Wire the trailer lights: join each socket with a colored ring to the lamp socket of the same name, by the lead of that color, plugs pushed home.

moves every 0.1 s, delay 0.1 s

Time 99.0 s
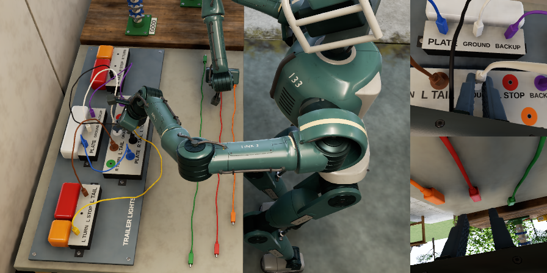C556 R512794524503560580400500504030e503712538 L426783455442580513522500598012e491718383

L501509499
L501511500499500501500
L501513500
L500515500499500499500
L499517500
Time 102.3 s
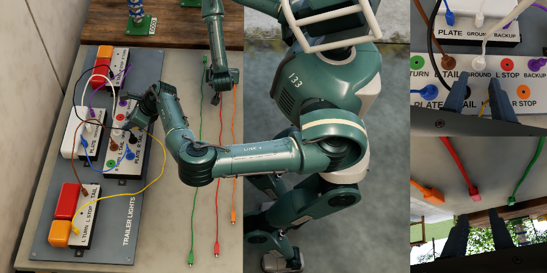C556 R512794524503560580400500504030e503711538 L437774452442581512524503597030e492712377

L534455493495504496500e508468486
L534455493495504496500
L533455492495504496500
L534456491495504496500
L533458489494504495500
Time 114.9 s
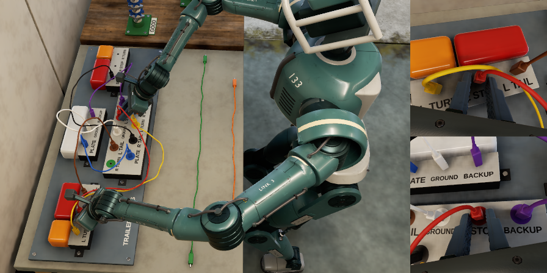C556 R428792468440580493487499599022e500719530 L409788383445579528546500589022e507722344

R517478502501499499500 L513481493499501499500
R524470504503497497508e503488509 L518476492497502498508e512479485
R530464505507494494500e508470514 L520474492493504496500
R533462506509492491500e508462509 L519475493489507494500
R533464509511490490500e509464507 L518478493487508492500
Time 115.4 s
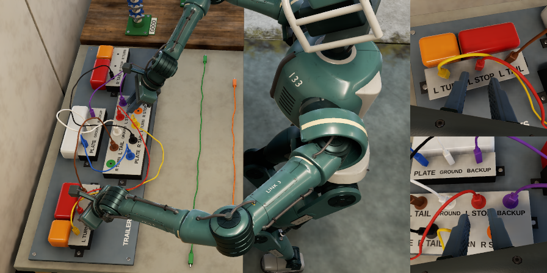C556 R437779470444583494483495598030e502710536 L416778379448582526549503587030e512714338

R531470512512489488500 L518478493486509491500
R527478518513489488500 L519479493486509491500
R523485522513489488500 L520481493486509491500
R520490525512489488500 L522487491485508491500
R520492526512489488500 L525491490485509492500
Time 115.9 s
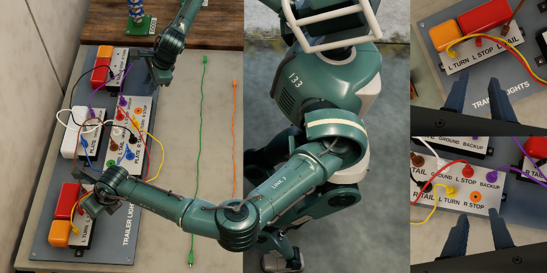C556 R452765477461592504462480591030e507696541 L426767375464593511563515576030e513705338

R520494528513490488500 L527494489486509492500e504486499
R521495529513490489500 L528496488486509491500
R523497533513490489500e510492511 L529497489486508491500
R526499536512489488500e512492513 L529497489485509491500
R527499538512489488500 L528496488485509491500
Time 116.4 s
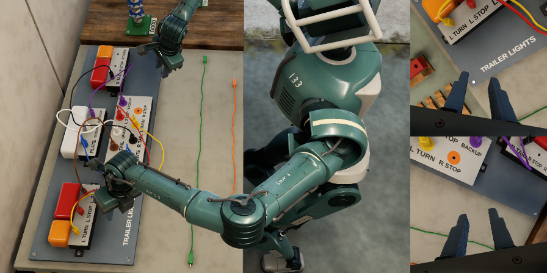C556 R463761493478596519441471576030e512692546 L440764370478597490577523560030e515699337

R527499539513489489500 L528496487486509491500
R526500539513490489500 L528496488486508492500
R526500539513490488500 L529498488486508492500
R527501539513490488500e515497514 L529503489486509491500
R526502538512489489500 L529509489485509491500
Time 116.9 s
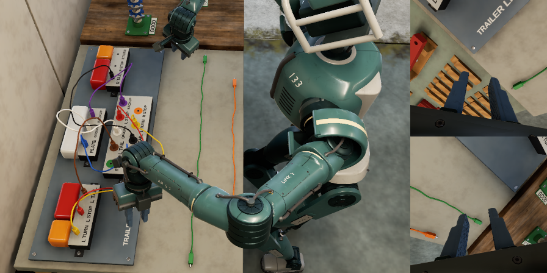C556 R476761513492592538422471556030e519691555 L454762363489594468588524541030e518695335

R523508535512489489500 L529515489485509491500e499507498
R520515532513490488500 L530519489485508491500
R517523529513490488500 L530522489486508491500
R516528527513490489500 L529523490486509492500
R516530527513490489500 L529522491486509492500
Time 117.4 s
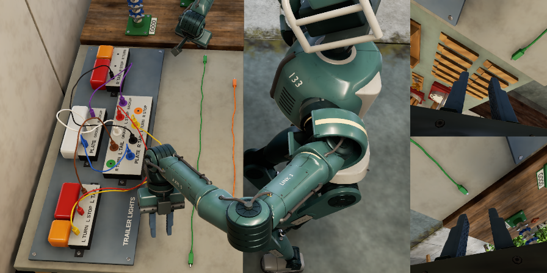C556 R488766531501582557408479533030e524692560 L470770358496584445596518520030e518698334

R515530526512489489500 L529522491486509491500
R513530524512489489500 L527523491486508491500
R512531522511490489500e488513492 L524524492487508492500
R509532516510492491500e486518491 L517527494489506494500
R505532510508494493500e487527493 L510529496491505495500
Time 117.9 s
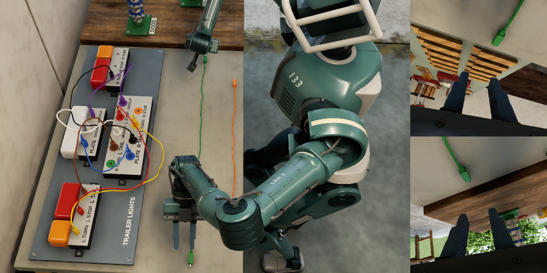C556 R495782544504567574401493512030e520700559 L484782353497568426600506502030e514703337

R502527504505496495500e490525495 L505525499494503497500
R500519501503497497500 L501517500497502498500
R500509500 L500509500499501499500
hold
R500500500
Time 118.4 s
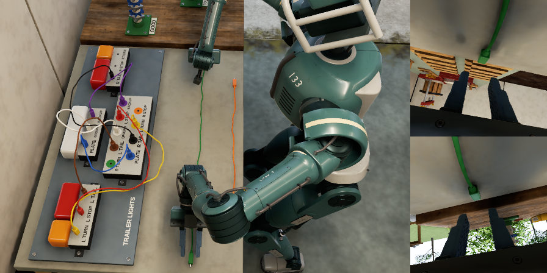C556 R497794547503560580400501504030e515709555 L487793352497560420600500496030e508710343

hold
R499500500500500500490 L500501500500500500490
R499505500 L500505500
R499510500 L500510500
R499515500500499501500 L500513500e500515499
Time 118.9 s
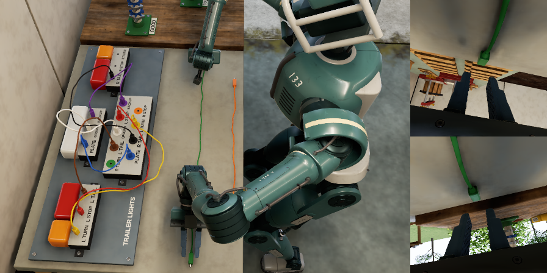C556 R496794547503560580400500504020e514710555 L487794352497560420600500496020e507710343

R499515500e499514499 L500514500e500516498
R500513500e501515502 L501512500
R500509501500500500500e501511502 L500508500500501500500
Re500506501 L500505500
R500501500
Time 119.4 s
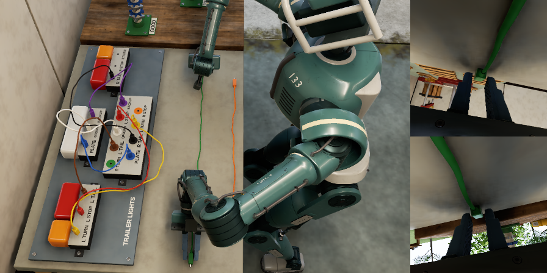C556 R496801547502560580400500503020e514716555 L487800352496560420600500495020e507716343

hold
R500500500500500500480 L500499500500500500480
hold
L500500500
hold
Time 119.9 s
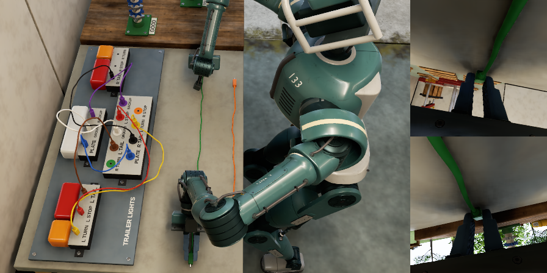C556 R496801547502560580400500503013e514716555 L487800352496560420600500495013e507716344

hold
hold
R500494500499501501500 L500495501502499501500
R499487499497503503500 L499488501504498502500
R495476499493506506500 L498478501508497503500
R491468500490508509500 L496471503511496503500
